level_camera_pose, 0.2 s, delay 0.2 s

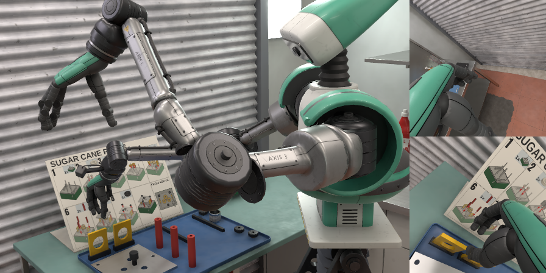R -336 596 1373, 0 100 -1, -65 1 76, 26, tips 15 26 125, 24 68 126, 7 68 126, -10 40 66, -22 39 59. L -242 213 920, 0 100 0, 100 0 -8, 96, tips 15 12 123, 21 -106 124, 4 -106 125, -13 -107 122, -28 -104 102. Base. Camera 739, -1 26 96, 100 4 0
R416649593500600499435501576026t500500500i500500500m500500500r500500500l500500500 L439553480500600500600500492096t500500500i500500500m500500500r500500500l500500500 B500500500

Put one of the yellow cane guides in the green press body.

R414654589500600499434501575024t500501500i500498499m500498500r499500500l501500500 L440553480
